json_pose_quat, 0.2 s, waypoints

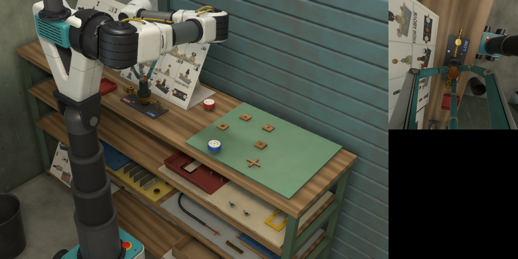R 426 136 984, 0 0 -100, -94 35 0, 28, tips 0 -20 199, 18 10 199, -17 12 199. Base. Camera -761 -1120 1971, 62 52 -59, 64 -77 1
{"arm": {"position": [0.426, 0.136, 0.984], "rotation": [0.001, 0.572, -0.820, -0.002], "gripper": 0.028, "thumb": [0.000, -0.020, 0.199], "index": [0.018, 0.010, 0.199], "middle": [-0.017, 0.012, 0.199]}, "base": [0.000, 0.000, 0.000]}

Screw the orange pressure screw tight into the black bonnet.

{"arm": {"rotation": [0.000, 0.286, -0.958, -0.002], "gripper": 0.014, "thumb": [0.000, -0.007, 0.195], "index": [-0.003, -0.001, 0.192], "middle": [0.004, -0.002, 0.191]}}
